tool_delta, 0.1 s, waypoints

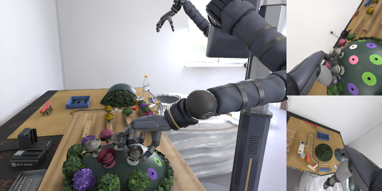R 160 -132 1440, 0 100 0, -93 0 37, 96, tips 15 -12 123, 21 106 124, 4 106 125, -13 107 122, -28 104 102. L -19 279 471, -37 93 -7, 88 32 -35, 38, tips 14 -20 124, 23 -73 125, 6 -73 125, -10 -43 56, -22 -42 51. Base. Camera 471, 0 24 97, 100 -1 0

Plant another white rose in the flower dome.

R499500501 L499500498499500501503t500502500i500498500m500498500r500500500l501501501 B500500500
